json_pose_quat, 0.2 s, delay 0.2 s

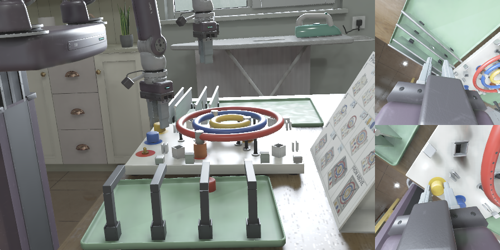R 289 93 58, 1 0 -100, 80 -60 1, 33. L 403 357 200, 0 0 -100, 48 -88 0, 28. Base. Camera 571 -1038 383, -17 95 -28, 99 15 -7
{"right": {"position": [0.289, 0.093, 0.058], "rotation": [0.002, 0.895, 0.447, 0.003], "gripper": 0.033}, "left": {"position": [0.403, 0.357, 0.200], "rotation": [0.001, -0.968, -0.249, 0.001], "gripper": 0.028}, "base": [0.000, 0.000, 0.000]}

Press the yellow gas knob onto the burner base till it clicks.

{"right": {"position": [0.289, 0.093, 0.060], "rotation": [0.002, 0.895, 0.447, 0.002], "gripper": 0.049}, "left": {"position": [0.402, 0.357, 0.200], "rotation": [0.001, -0.969, -0.249, 0.000]}}
